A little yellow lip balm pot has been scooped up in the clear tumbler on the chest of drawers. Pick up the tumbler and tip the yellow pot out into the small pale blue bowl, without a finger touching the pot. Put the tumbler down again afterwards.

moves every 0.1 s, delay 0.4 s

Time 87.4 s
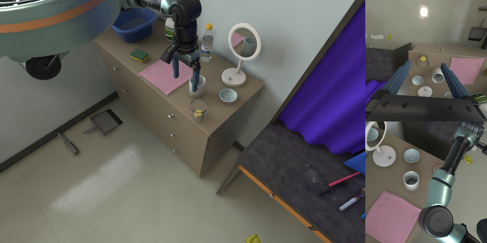C557 R502625373500600500430500572080e443573418

hold
R499503502497497500500
R497509505491491499500
R497512507488488499500
R497513508487487499500
R497514507487487499500
R497514507487488499500
R498514507487488499500
R498514507487487500500
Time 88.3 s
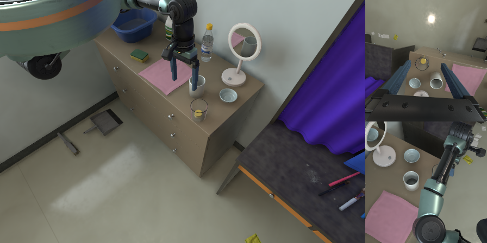C557 R501629375502599487422510561080e439577424

R498514506487487500500e479520515
R499515506488487499500
R499515507488488499500
R499515506487488499500
R500515506487487499500
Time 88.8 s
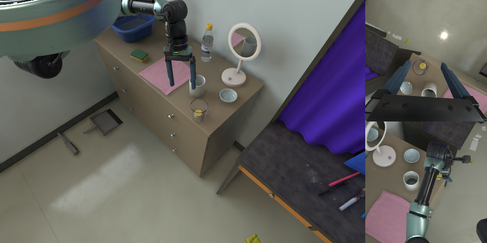C557 R499637379509593464410523536080e428590435

R500516506488487499500
R500516507488487499500
R500516507487488499500
R500517506487488499500e476525501
R501517506487487499500
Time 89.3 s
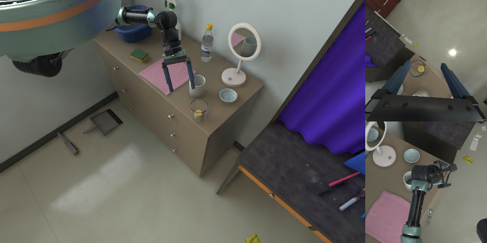C557 R499645382522582447405530506080e416603441

R501517506488487499500
R501517506488488499500
R501518506487488500500
R502518507487487500500
R502518506488487499500
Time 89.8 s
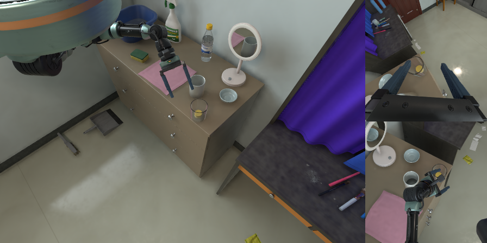C557 R499655386538566436408530476080e403618441

R502519506488487499500
R502520506488488499500
R502520507488488499500
R502520507487487499500
R502520506487487499500e485522478
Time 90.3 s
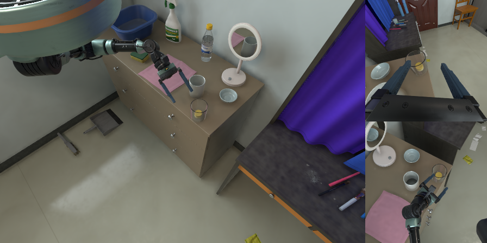C557 R500665389555550433417522448080e391634436

R502521506488487500500e488521478
R503522507488488500500e490522475
R502516505491491499500e494516480
Re497506491
R500501500
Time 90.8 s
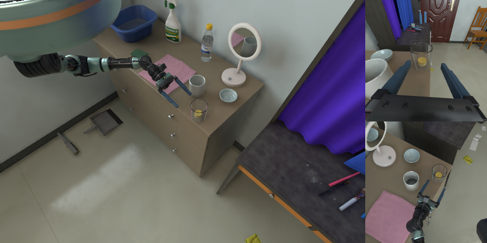C557 R501676393572533438433508426080e382648424

R500500500500500501500
hold
R500500499500500500500
hold
R509503494
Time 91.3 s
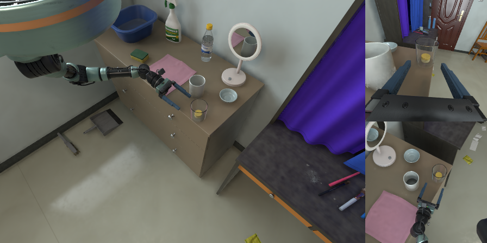C557 R502681394578526443441500419080e379655416

R524507484
R532510477
R532511477
R528509480
R524508483e523501497
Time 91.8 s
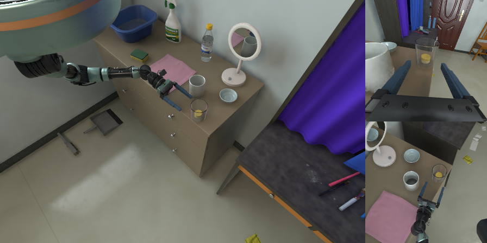C557 R505682392578526443441500419080e380655416

R519507487e518500498
R514504491
R508502494
R504501497
R502501499
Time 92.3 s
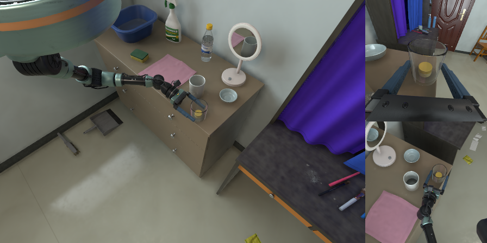C557 R520687381578526443441500419080e396658414

hold
hold
R500500500500500499460
R500500500500500499460
R500500500500500500460
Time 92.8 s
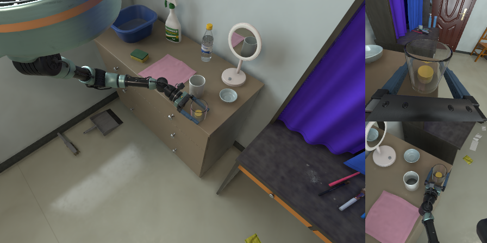C557 R524688378578526443441500419080e400658413

R500500500500500500490
R500500500500500500490
R500500500500500500490
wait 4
R500492501
R500484501500500501500
R500478501
R499475499501500500500
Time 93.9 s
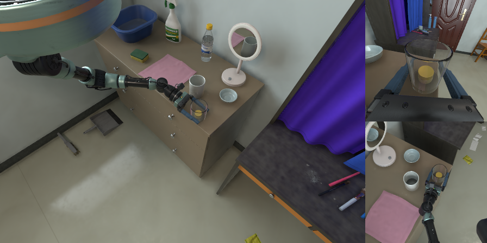C557 R524688378578525443441500419074e400658412

R501470497502500500500e501482521
R503468496504500501500e506474527
R506474500510500502500e513465530
R511482506515500502500e520459529
R516487513516501502500e524461522
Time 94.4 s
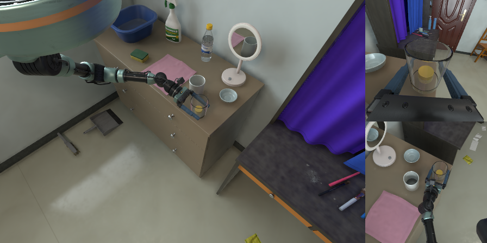C557 R524678378578527444442501419074e399654418

R519491519517500502500
R521494526517500502500
R522495529517500502500
R523498533518500503500e524474502
R524500536518499503500e525473500
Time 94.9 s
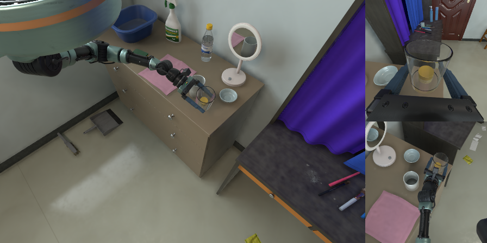C557 R530667382576542451440517422074e407635432

R524502537517499502500e524477497
R523503539517500502500
R522505540518500503500
R521506539518500503500
R519508538518500502500
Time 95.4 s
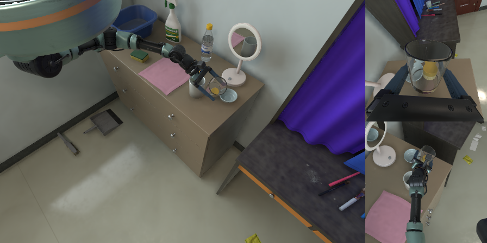C557 R543666399574560469439539431074e421621434

R516510537518499502500e521490487
R512511534518499502500e519490488
R510512530517500502500
R505515524517500503500
R501515518517500503500
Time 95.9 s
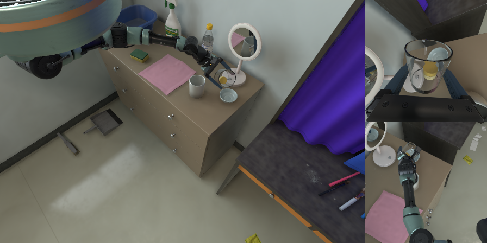C557 R554670420570570490436556447074e434614429

R500509510511500501500
hold
hold
hold
R500500500507499502500
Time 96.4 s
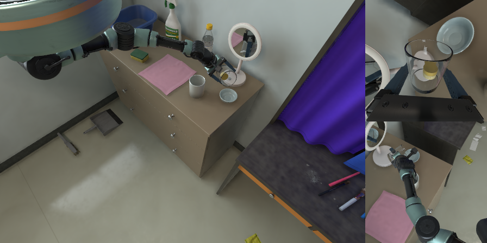C557 R558677434567573513433567467074e442611422

R500501500513499503500
R501500500516500503500
R501500500516500503500
R501500500516500502500e509495490
R501499499515500502500
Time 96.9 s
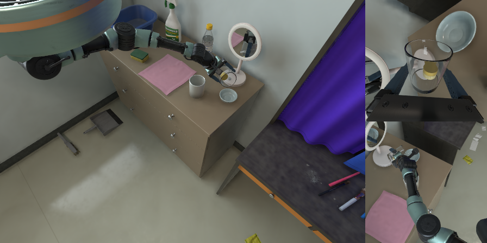C557 R558678434566573519433568472074e443611421

R501496498515500503500
R501494498516500503500
R501493497515500502500
R500494496513500502500
R500495496511500502500
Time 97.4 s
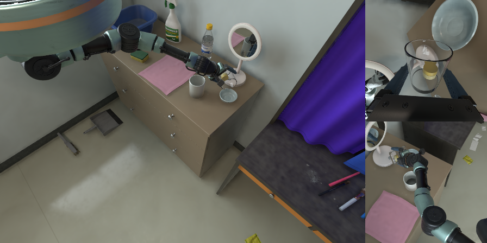C557 R559678434562567540429570493074e448609416

R500496497509500501500
R500497497508500501500
R500497498507500501500
R500497498507500501500
R500497497506500501500
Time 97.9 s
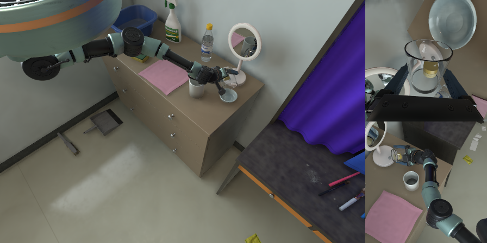C557 R559675432560557556426567510074e453609409

R501496496506500501500
R500496498506500501500
hold
hold
hold
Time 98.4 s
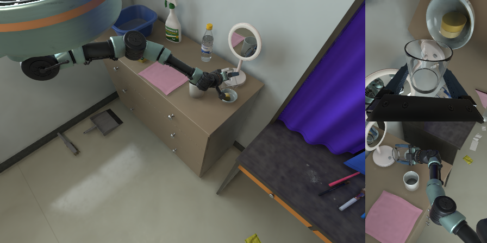C557 R559674430559551563425564519074e455610405

hold
hold
hold
hold
hold
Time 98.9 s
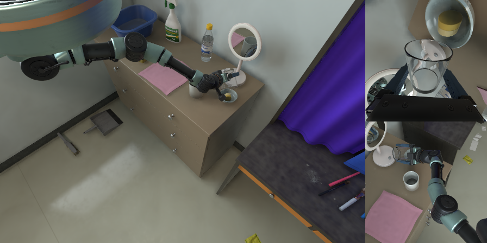C557 R559673430558548565425562521074e456610404

hold
hold
hold
R500500503493500499500
R500501506485500498500
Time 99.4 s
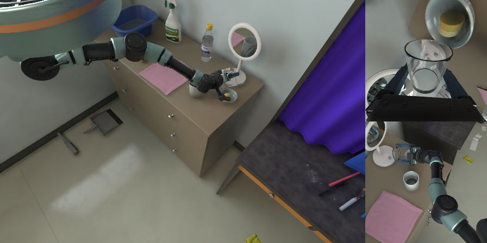C557 R559673430558548565425562521074e456610404

R499500507482500497500
R499500505482500497500
R499501505482500497500
R499501504482500497500e489497516
R499501503483500497500e491497513
R499499502483500497500
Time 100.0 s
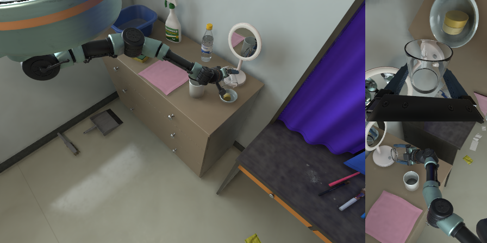C557 R559674432559556558426566512074e452609410

R499499500482500497500
R499497499482500497500
R498495496483500497500
R497494492483500497500
R496492487482500497500
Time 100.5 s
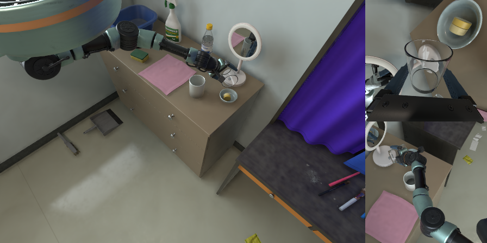C557 R559674434563569534430570486074e447608418

R495490483482500497500
R492490478483500497500e488503512
R490491473483500498500e485503512
R487491469482500498500e483507512
R484492465482500497500e480509513
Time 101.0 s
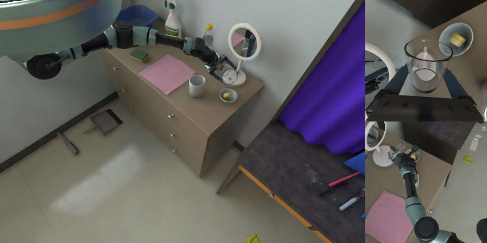C557 R558672431568573509435566462074e441610424

R482492463482500497500e478511512
R480494461482501497500e478514510
R478496460482501497500
R476499460483500497500
R475500462483500497500e476523503
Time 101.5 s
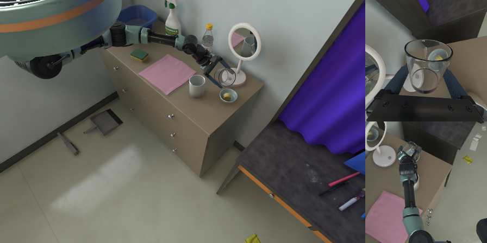C557 R552667415572568486438553442074e432614430

R475501463482500498500e476524500
R476503467482500498500e476526497
R477504470482501497500e476528494
R479506474482501497500e476530490
R481508480483500497500e477532486
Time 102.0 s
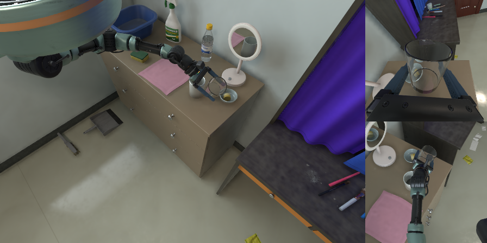C557 R539666394575555465441534427074e418624434

R485515489483500498500
R489520497485500498500
R494523501491500498500
R497525501496500499500
R499523501
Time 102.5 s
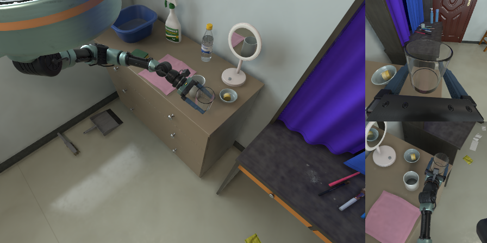C557 R527669379578536449442511419074e405640430

R500519501
R499515500
R499512499
R500510500
R500508500
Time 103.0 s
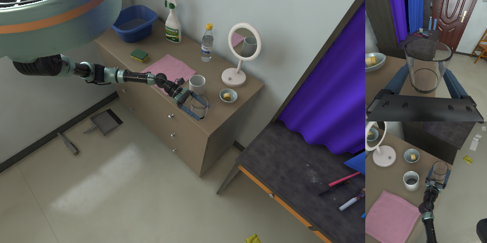C557 R524681378579526444442499418074e399655417

R500505500
hold
hold
R500501500500500500510
hold
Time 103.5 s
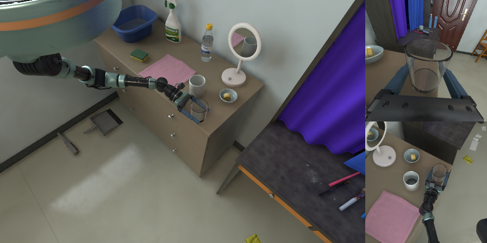C557 R524688378579526444442500418074e400658413

hold
hold
R495499503e496496505
R487496509e488496507
R478492516
